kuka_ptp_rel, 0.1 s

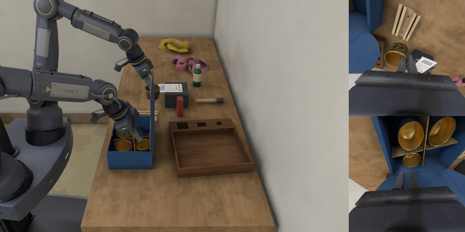R joints -26 28 7 100 -34 39 40, 501 8 118, 42 22 -88, -23 96 13, 14. L joints -12 9 -15 100 -26 50 35, 487 304 146, 35 7 -93, -45 89 -10, 6. Torso joints 389. Base. Camera 698 -771 772, -8 81 -58, 99 11 2

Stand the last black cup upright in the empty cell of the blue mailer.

L: PTP_REL {A1 -1.69, A2 -0.59, A3 1.40, A4 2.07, A5 -0.73, A6 -0.42, A7 0.91}
L: GRIP(0.1)
